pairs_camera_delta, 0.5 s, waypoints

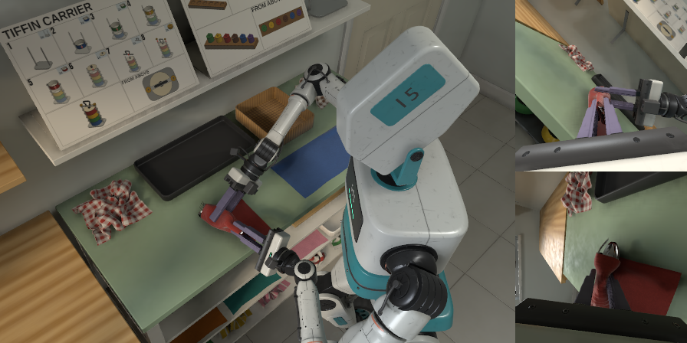R -124 143 1393, -58 80 14, 49 20 85, 26. L -61 169 1349, -73 -42 54, 33 -91 -26, 14. Base. Camera 1942, 0 -67 -74

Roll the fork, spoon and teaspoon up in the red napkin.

R: position x=+0 y=+0 z=+0 grip=-1 | L: position x=+0 y=+0 z=+0 grip=-9 | base forward=+0 left=+0 turn_left=+0.0
